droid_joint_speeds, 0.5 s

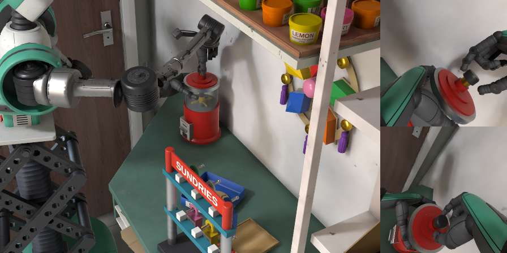R joints 95 30 -79 72 109 -71 -39, 571 -44 270, 1 0 -100, 20 98 0, 23, tips 15 21 124, 16 73 125, 6 44 74, -10 40 66, -22 39 59. L joints 31 11 -57 101 -48 -70 155, 566 -39 192, 84 -51 -15, -52 -85 0, 96, tips 13 14 122, 20 -111 120, 3 -110 124, -13 -109 120, -29 -104 102. Torso joints 280. Base. Camera 72 -1568 1147, 24 79 -57, 96 -29 0

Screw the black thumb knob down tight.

[0.02, -0.35, 0.05, -0.64, 0.21, -0.55, -0.94, 0.76, 0.000, 0.000, 0.000, 0.000, 0.000, 0.000, 0.000, 0.000, 0.000, 0.000, 0.000, 0.000, 0.000, 0.000, 0.000, 0.00, 0.00, 0.00, 0.00, 0.00, 0.00, 0.00, 0.01, 0.003, 0.000, 0.000, 0.000, 0.000, 0.000, 0.000, 0.000, 0.000, 0.000, 0.000, 0.000, 0.000, 0.000, 0.000, 0.000, 0.000, 0.000, 0.000]
